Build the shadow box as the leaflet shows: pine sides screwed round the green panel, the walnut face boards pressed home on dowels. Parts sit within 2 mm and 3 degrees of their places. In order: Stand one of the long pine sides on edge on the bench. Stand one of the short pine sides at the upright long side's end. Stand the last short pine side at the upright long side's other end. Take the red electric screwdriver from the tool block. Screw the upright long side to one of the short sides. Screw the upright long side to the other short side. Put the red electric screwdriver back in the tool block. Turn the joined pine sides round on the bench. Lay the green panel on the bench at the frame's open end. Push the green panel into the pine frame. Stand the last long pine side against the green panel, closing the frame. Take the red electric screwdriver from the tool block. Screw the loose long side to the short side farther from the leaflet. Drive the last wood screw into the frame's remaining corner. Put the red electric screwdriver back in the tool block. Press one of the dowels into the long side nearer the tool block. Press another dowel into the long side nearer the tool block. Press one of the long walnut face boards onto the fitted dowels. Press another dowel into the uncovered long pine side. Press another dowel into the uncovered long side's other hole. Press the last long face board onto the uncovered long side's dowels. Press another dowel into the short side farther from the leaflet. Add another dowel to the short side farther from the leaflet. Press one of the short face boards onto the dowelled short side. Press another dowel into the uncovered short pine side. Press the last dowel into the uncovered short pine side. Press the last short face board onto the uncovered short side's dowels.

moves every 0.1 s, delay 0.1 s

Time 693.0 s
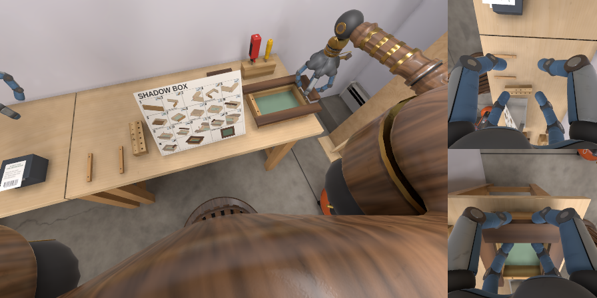C565 R606657408498600500451500413065t500459678i540498678m498543678r457503678e652584313 L328604335500600500411500545087t500553679i553500678m500447679r447500679e326547231

hold
hold
hold
hold
R500500499499500500500
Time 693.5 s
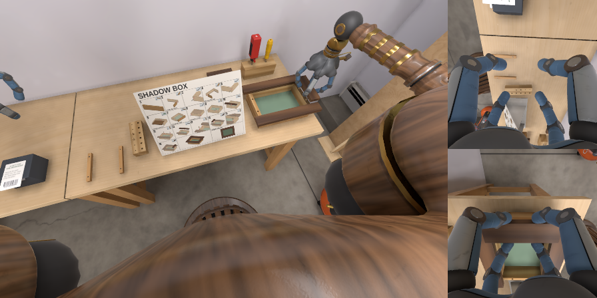C565 R606657408498600501451500413065t500459678i540498678m498543678r457503678e652584313 L328604335500600500411500545087t500553679i553500678m500447679r447500679e327547231

R500501499498500499500
R501501499498500499500
R501502499497500499500
R500503499
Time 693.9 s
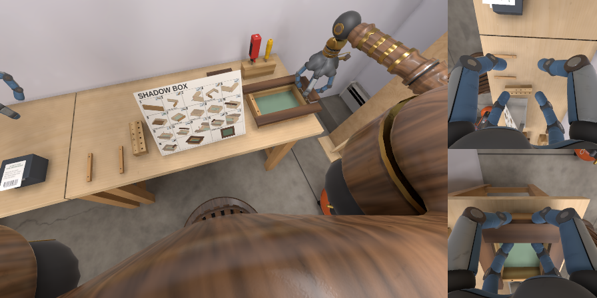C565 R606658408500600497451497413065t500459678i540498678m498543678r457503678e651584315 L328604335500600500411500545087t500553679i553500678m500447679r447500679e327547231

R499503499499500499500
R500503499
R500502500
R500501500
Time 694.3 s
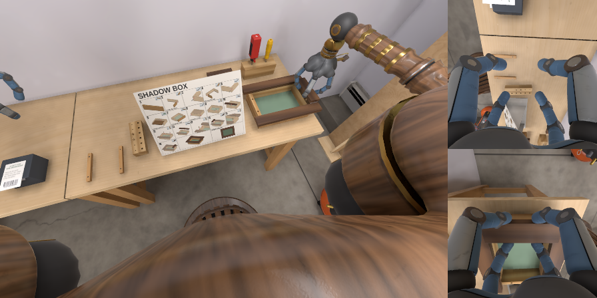C565 R606660408501600496451497413065t500459678i540498678m498543678r457503678e650584316 L328604335500600500411500545087t500553679i553500678m500447679r447500679e327547231

R500500501501500500500
R500500500502500501500
R500500499503500501500
R500500498503500501500
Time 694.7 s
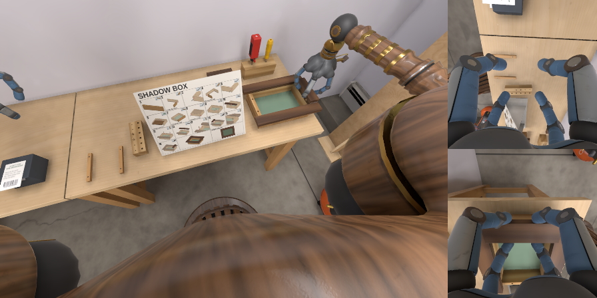C565 R606661408500600498451498413065t500459678i540498678m498543678r457503678e650585315 L328604335500600500411500545087t500553679i553500678m500447679r447500679e327547231

R500500498503500501500
hold
hold
hold
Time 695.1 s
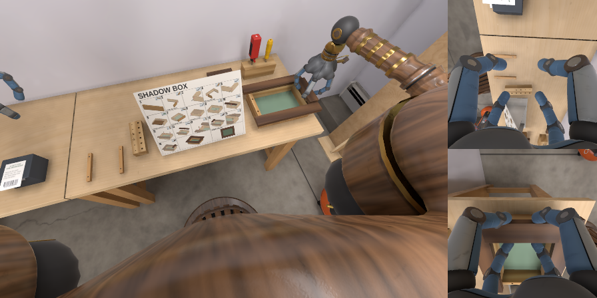C565 R606661408499600501451500413065t500459678i540498678m498543678r457503678e651586313 L328604335500600500411500545087t500553679i553500678m500447679r447500679e327547231

R500500499
R501501499
R501502499
R500503499
R500503499
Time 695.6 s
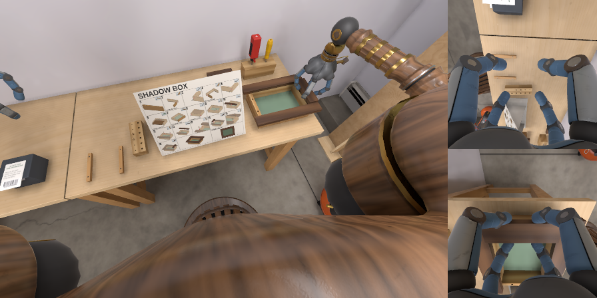C565 R606662408499600501451500413065t500459678i540498678m498543678r457503678e651587313 L328604335500600500411500545087t500553679i553500678m500447679r447500679e327547231

R500503499
R500503499
R500503499
hold
hold
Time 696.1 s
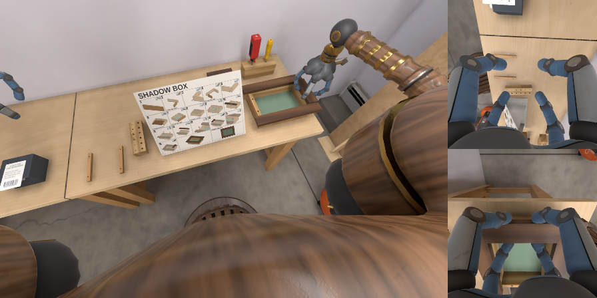C565 R606663408499600501451500413065t500459678i540498678m498543678r457503678e651588313 L328605335500600500411500545087t500553679i553500678m500447679r447500679e327547232

R500501498500500499500t499507497i492504497m504492497r508496497
R499500497500500498500t500500501i499500500m500499500r501500500
Rt500499500i501500500m500501500r499500500
R499499498t500499500i502501500m501502500r499500500
R499496498t500499499i502502500m501503500r498499500
